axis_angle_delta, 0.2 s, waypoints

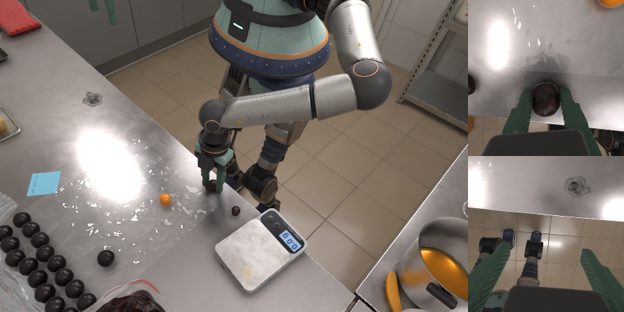R 434 -182 288, 0 0 -100, 0 -100 0, 80. L 458 240 13, 6 1 -100, 21 -98 0, 30. Camera 775 602 705, -47 -44 -77, -71 70 4

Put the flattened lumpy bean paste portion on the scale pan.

left position: 0.0 0.1 1.0; gripper: 3.0
